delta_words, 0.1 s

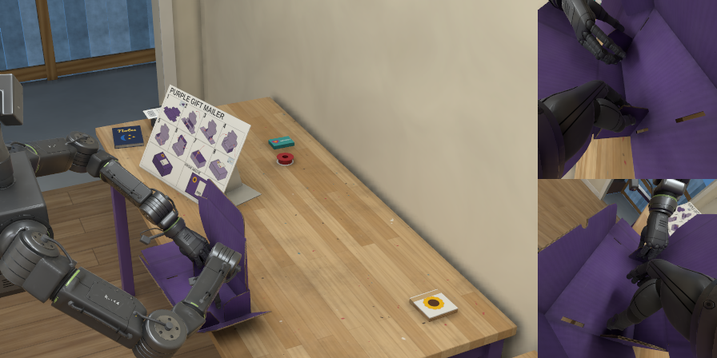R -142 1285 1632, 5 100 3, -32 -1 95, 75, tips 13 -4 104, 18 84 105, 3 83 105, -10 84 102, -23 82 89. L -193 1304 1788, 24 93 26, -76 1 64, 0, tips 11 -34 104, 17 -43 105, 1 -43 103, -10 -42 101, -23 -42 92. Base. Camera 2118, 0 50 87, 100 0 0

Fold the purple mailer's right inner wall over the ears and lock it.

R left 2 up 56 near 17 tipaway 2 cw 10 tipleft 1 open 4t500498500i500501500m500503500r500501500l500502499 L left 1 down 15 away 4 tipleft 1t508464476i499520489m502508496r501504499l501501500 B500500500
